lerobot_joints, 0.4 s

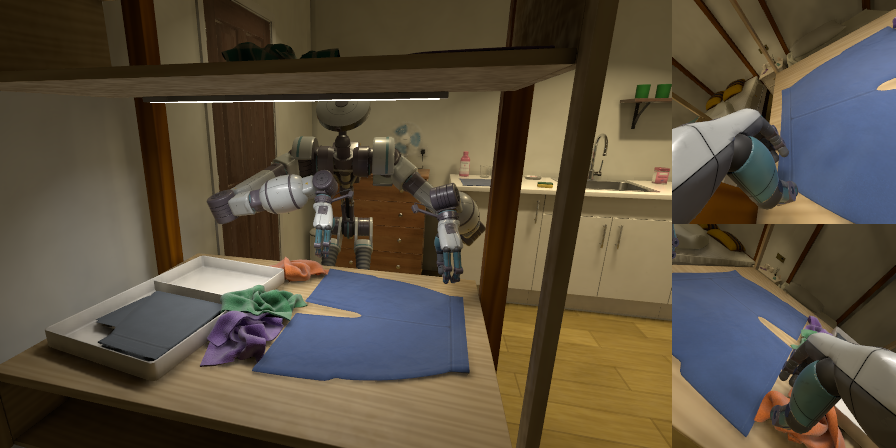R joints 99 34 -71 127 40 -103 80, 635 -7 921, 0 -1 -100, 100 -3 0, 44, tips 22 26 153, 30 90 155, 6 90 154. L joints 65 47 -17 108 38 -91 34, 768 398 907, -1 0 -100, -98 -20 1, 44, tips 22 -26 153, 30 -90 154, 6 -90 154. Torso joints 378. Base. Camera 1919 200 1383, -95 -13 -27, -13 99 0
{"right_j1.pos": 99.1, "right_j2.pos": 33.8, "right_j3.pos": -71.2, "right_j4.pos": 127.1, "right_j5.pos": 40.3, "right_j6.pos": -102.8, "right_j7.pos": 80.4, "right_grip.pos": 37, "right_thumb_x.pos": 21.6, "right_thumb_y.pos": 25.6, "right_thumb_z.pos": 153.1, "right_index_x.pos": 29.6, "right_index_y.pos": 90.1, "right_index_z.pos": 154.7, "right_middle_x.pos": 6.0, "right_middle_y.pos": 89.9, "right_middle_z.pos": 154.2, "left_j1.pos": 65.2, "left_j2.pos": 47.4, "left_j3.pos": -17.2, "left_j4.pos": 107.6, "left_j5.pos": 37.8, "left_j6.pos": -91.0, "left_j7.pos": 33.6, "left_grip.pos": 37, "left_thumb_x.pos": 21.6, "left_thumb_y.pos": -25.7, "left_thumb_z.pos": 153.1, "left_index_x.pos": 29.6, "left_index_y.pos": -89.5, "left_index_z.pos": 154.5, "left_middle_x.pos": 6.0, "left_middle_y.pos": -90.2, "left_middle_z.pos": 154.4, "t1.pos": 377.7, "forward.pos": 0.0, "left.pos": 0.0, "turn_left.pos": 0.0}

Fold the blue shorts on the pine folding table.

{"right_j1.pos": 96.5, "right_j2.pos": 30.7, "right_j3.pos": -75.7, "right_j4.pos": 126.0, "right_j5.pos": 35.6, "right_j6.pos": -99.1, "right_j7.pos": 80.2, "right_grip.pos": 37, "right_thumb_x.pos": 21.7, "right_thumb_y.pos": 24.9, "right_thumb_z.pos": 153.2, "right_index_x.pos": 29.6, "right_index_y.pos": 90.1, "right_index_z.pos": 154.6, "right_middle_x.pos": 6.0, "right_middle_y.pos": 90.1, "right_middle_z.pos": 154.5, "left_j1.pos": 63.3, "left_j2.pos": 46.6, "left_j3.pos": -17.8, "left_j4.pos": 103.6, "left_j5.pos": 35.2, "left_j6.pos": -86.3, "left_j7.pos": 33.0, "left_grip.pos": 36, "left_thumb_x.pos": 21.7, "left_thumb_y.pos": -25.0, "left_thumb_z.pos": 153.2, "left_index_x.pos": 29.6, "left_index_y.pos": -89.1, "left_index_z.pos": 154.5, "left_middle_x.pos": 5.9, "left_middle_y.pos": -90.6, "left_middle_z.pos": 154.5, "t1.pos": 377.6, "forward.pos": 0.0, "left.pos": 0.1, "turn_left.pos": 0.0}
